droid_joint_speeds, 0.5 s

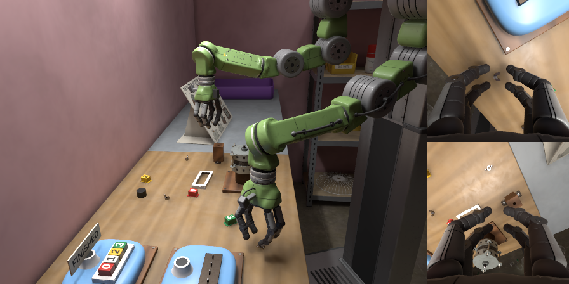R joints 5 -8 72 41 131 133 -91, 530 -237 175, 0 0 -100, -80 -60 0, 19, tips 19 -17 146, 18 18 146, -18 18 147, -18 -18 147. L joints 10 -10 65 31 148 97 -93, 526 289 48, 8 6 -100, 59 -81 0, 28, tips 18 22 146, 18 -22 147, -18 -22 147, -18 22 147. Torso joints 802. Base. Camera 768 906 563, -20 -91 -37, -97 23 -4

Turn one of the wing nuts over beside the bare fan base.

[0.00, 0.00, 0.00, 0.00, 0.00, 0.00, 0.00, 0.85, 0.000, 0.000, 0.000, 0.000, 0.000, 0.000, 0.000, 0.000, 0.000, 0.000, 0.000, 0.000, 0.04, 0.19, -0.08, -0.20, 0.09, -0.02, -0.89, 0.78, 0.000, 0.000, 0.000, 0.000, 0.000, 0.000, 0.000, 0.000, 0.000, 0.000, 0.000, 0.000, 0.000, 0.000, 0.000, 0.000]
